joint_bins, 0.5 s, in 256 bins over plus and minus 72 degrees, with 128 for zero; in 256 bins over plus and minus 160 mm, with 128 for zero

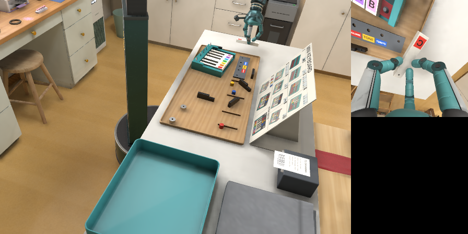R joints -7 27 58 -31 -109 -48, 495 -9 884, 7 -4 -100, 61 79 2, 19, tips 0 -25 152, 12 7 149, -12 7 149. Torso joints 827. Base. Camera -197 -1381 1575, 17 74 -65, 98 -17 7

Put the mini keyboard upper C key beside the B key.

140 105 169 170 123 195 8 128 128 128 128 128 128 128 128 128 128 128 128 128
